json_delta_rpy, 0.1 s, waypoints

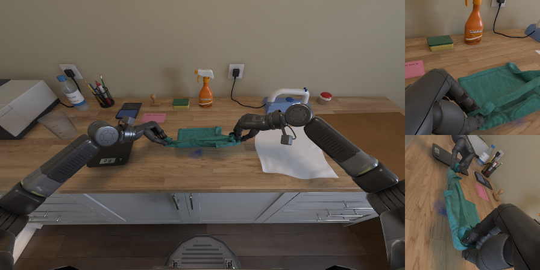R 466 -148 1020, 10 24 -96, 36 89 26, 0, tips 15 38 125, 23 51 126, 4 48 126, -13 47 122, -27 49 110. L 473 152 1002, -9 -67 -74, -99 13 0, 1, tips 15 -35 125, 17 -51 126, 5 -50 126, -12 -47 122, -28 -49 109. Base. Head 0 48. Camera 70 0 1480, 67 0 -74, 0 -100 0

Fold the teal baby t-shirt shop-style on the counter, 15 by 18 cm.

{"right": {"position": {"x": 32.8, "y": -0.4, "z": 38.4}, "rotation": {"roll": -0.3, "pitch": 0.0, "yaw": 0.0}, "grip": 0.01, "thumb": {"thumb_x": 2.7, "thumb_y": 25.6, "thumb_z": -10.5}, "index": {"index_x": -4.2, "index_y": -15.5, "index_z": -6.3}, "middle": {"middle_x": 0.5, "middle_y": -6.4, "middle_z": -3.4}, "ring": {"ring_x": 0.0, "ring_y": 0.3, "ring_z": -0.1}, "little": {"little_x": -0.4, "little_y": 0.9, "little_z": 0.0}}, "left": {"position": {"x": 23.7, "y": 0.8, "z": 38.2}, "rotation": {"roll": 0.9, "pitch": -0.2, "yaw": 0.1}, "grip": 0.00, "thumb": {"thumb_x": 2.1, "thumb_y": -24.7, "thumb_z": -9.6}, "index": {"index_x": 2.4, "index_y": 15.3, "index_z": -6.1}, "middle": {"middle_x": 0.2, "middle_y": 7.7, "middle_z": -4.1}, "ring": {"ring_x": 0.0, "ring_y": 0.2, "ring_z": -0.1}, "little": {"little_x": 0.1, "little_y": 0.0, "little_z": 0.0}}, "base": {"forward": -0.9, "left": -0.1, "turn_left": 0.0}, "head": {"pan": -0.2, "tilt": -0.1}}
